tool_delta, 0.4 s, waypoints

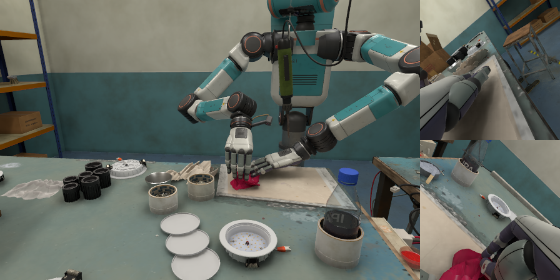R 95 322 698, -2 99 -12, -13 -12 -98, 0, tips 17 46 119, 21 59 122, 4 49 122, -13 51 119, -28 54 107. L 191 397 803, -23 97 5, 97 23 -1, 26, tips 56 -104 74, 26 -140 93, 4 -150 97, -18 -142 92, -40 -120 81. Camera 1148, 0 30 96, 100 1 0

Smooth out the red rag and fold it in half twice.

R500469480484500500500t501515492i499492498m500496498r500500500l500500500 L500501503498500500485t500500499i500500500m499509509r500500500l500500500
